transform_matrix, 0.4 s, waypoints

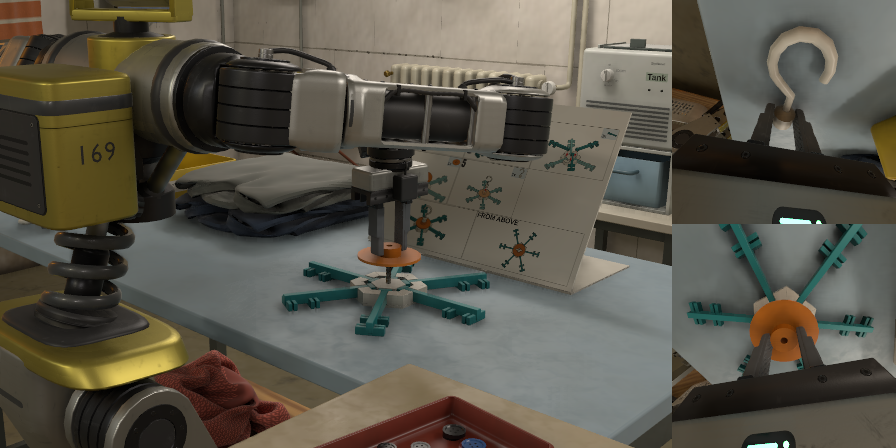R 413 -86 882, 0 1 -100, 99 -17 0, 35. L 245 630 819, 5 -48 -88, 99 11 0, 27. Base. Camera -566 -936 1269, 69 68 -26, 70 -71 0
right matrix: 0.166 0.986 0.004 0.413 0.986 -0.166 0.008 -0.086 0.009 0.002 -1.000 0.882; gripper: 0.035
left matrix: -0.101 0.994 0.052 0.245 0.870 0.113 -0.479 0.630 -0.482 -0.003 -0.876 0.819; gripper: 0.027
base: 0.000 0.000 0.000

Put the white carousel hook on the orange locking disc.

right matrix: 0.166 0.986 0.004 0.413 0.986 -0.166 0.008 -0.086 0.009 0.002 -1.000 0.875; gripper: 0.025
left matrix: -0.100 0.994 0.053 0.245 0.870 0.113 -0.480 0.630 -0.483 -0.002 -0.876 0.819; gripper: 0.000
